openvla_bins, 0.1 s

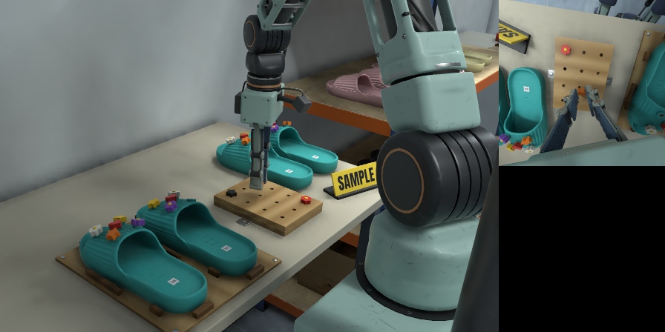R 19 20 1083, -4 91 41, -28 38 -88, 20. Base. Camera 535, 5 -91 -42

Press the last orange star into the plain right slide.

119 123 118 119 136 131 1 128 128 128
